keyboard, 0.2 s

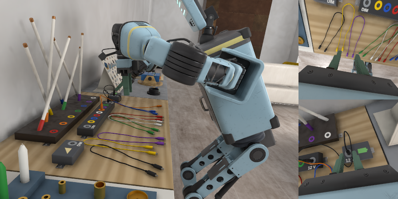R -176 338 1390, -64 77 4, 6 0 100, 26. L -64 203 814, 13 99 -2, 10 1 100, 42. Base. Camera 421, 2 27 96, 100 -9 0

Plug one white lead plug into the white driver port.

R> d15 r34 w1 l5 z4 L> d23 f17 w35 k1 e1 l8
